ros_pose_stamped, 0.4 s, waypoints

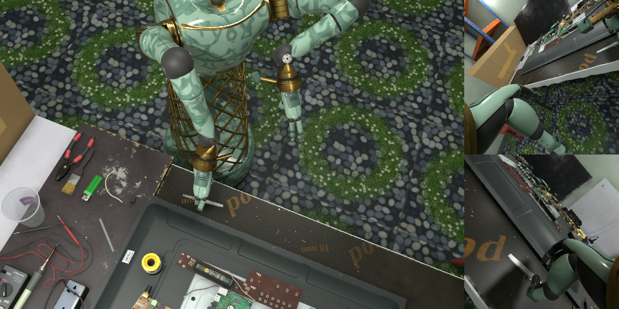R 451 -195 30, 0 0 -100, 80 -60 0, 15, tips 14 19 91, 14 57 92, 5 36 62. L 365 82 122, 0 0 -100, -100 0 0, 81, tips 13 10 103, 18 -89 104, 3 -89 105. Camera 880 -353 1244, -39 21 -90, 39 92 5
right_pose: {position: {x: 0.4512, y: -0.1954, z: 0.0301}, orientation: {x: -0.896, y: -0.445, z: -0.002, w: 0.001}}
right_gripper: {position: 0.0152}
right_thumb: {thumb_x: 0.0139, thumb_y: 0.0187, thumb_z: 0.0909}
right_index: {index_x: 0.0143, index_y: 0.0566, index_z: 0.0916}
right_middle: {middle_x: 0.0051, middle_y: 0.0363, middle_z: 0.0618}
left_pose: {position: {x: 0.3655, y: 0.0817, z: 0.1219}, orientation: {x: 0.707, y: -0.707, z: -0.001, w: 0.000}}
left_gripper: {position: 0.0806}
left_thumb: {thumb_x: 0.0127, thumb_y: 0.0103, thumb_z: 0.1033}
left_index: {index_x: 0.0178, index_y: -0.0890, index_z: 0.1043}
left_middle: {middle_x: 0.0035, middle_y: -0.0895, middle_z: 0.1053}

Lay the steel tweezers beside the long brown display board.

right_pose: {position: {x: 0.4516, y: -0.1956, z: 0.0246}, orientation: {x: -0.896, y: -0.444, z: -0.002, w: 0.001}}
right_gripper: {position: 0.0073}
right_thumb: {thumb_x: 0.0143, thumb_y: 0.0227, thumb_z: 0.0897}
right_index: {index_x: 0.0153, index_y: 0.0523, index_z: 0.0901}
